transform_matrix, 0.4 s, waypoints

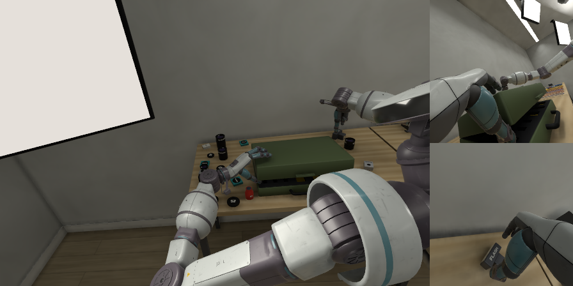R 925 -350 878, 1 1 -100, 63 -77 0, 54, tips 21 7 153, 21 108 155, 8 54 89. L 617 223 930, 11 -85 -52, -32 47 -82, 110, tips 22 7 153, 30 -123 155, 6 -123 154. Base. Camera -223 477 1601, 86 -6 -51, -15 -98 -14
right matrix: 0.774 0.633 0.010 0.925 0.633 -0.774 0.008 -0.350 0.013 0.001 -1.000 0.878; gripper: 0.054; thumb: 0.021 0.007 0.153; index: 0.021 0.108 0.155; middle: 0.008 0.054 0.089
left matrix: -0.940 -0.324 0.109 0.617 -0.259 0.468 -0.845 0.223 0.223 -0.822 -0.524 0.930; gripper: 0.110; thumb: 0.022 0.007 0.153; index: 0.030 -0.123 0.155; middle: 0.006 -0.123 0.154
base: 0.000 0.000 0.000

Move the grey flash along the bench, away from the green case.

right matrix: 0.403 0.915 0.010 0.921 0.915 -0.403 0.017 -0.351 0.019 0.002 -1.000 0.881; index: 0.021 0.109 0.154; middle: 0.008 0.055 0.092
left matrix: -0.939 -0.326 0.109 0.617 -0.261 0.468 -0.844 0.222 0.224 -0.821 -0.525 0.931; gripper: 0.106; thumb: 0.022 0.004 0.154; index: 0.030 -0.123 0.154; middle: 0.006 -0.124 0.154
